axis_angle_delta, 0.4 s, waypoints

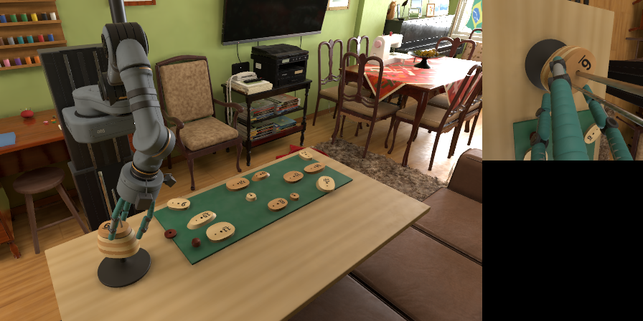R 513 -87 952, -26 -31 -92, -61 -68 40, 66. Base. Camera 1218 -214 1526, -70 51 -49, 59 81 -1

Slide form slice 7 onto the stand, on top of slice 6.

position: 0.1 -0.1 -0.5; rotation: 0.61 -0.79 -0.08 0.4; gripper: 7.9
base: 0.0 0.0 0.0
